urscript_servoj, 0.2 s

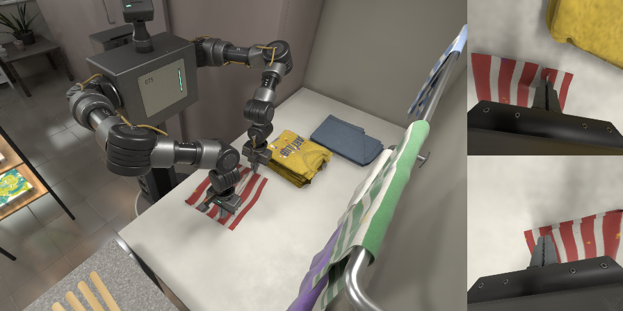R joints 104 16 -119 90 -65 14 68, 560 -157 873, -1 0 -100, -100 -10 1, 2. L joints 104 9 -117 95 -64 12 90, 522 91 870, 0 0 -100, 100 9 0, 2. Torso joints 687. Base. Camera 852 -518 1649, -41 56 -72, 78 62 4
servoj([1.8148, 0.2768, -2.0854, 1.5714, -1.1281, 0.2395, 1.1899]) # right
rq_move(251) # right
servoj([1.8109, 0.1597, -2.0462, 1.6615, -1.1165, 0.2012, 1.5784]) # left
rq_move(249) # left
set_torso([0.687])
set_base([0.000, 0.000, 0.0000])

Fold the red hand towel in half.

servoj([1.7785, 0.2512, -2.1057, 1.4912, -1.1063, 0.2380, 1.1449]) # right
rq_move(255) # right
servoj([1.7809, 0.1467, -2.0664, 1.5944, -1.1001, 0.1963, 1.5312]) # left
rq_move(255) # left
set_base([0.000, 0.000, -0.0002])
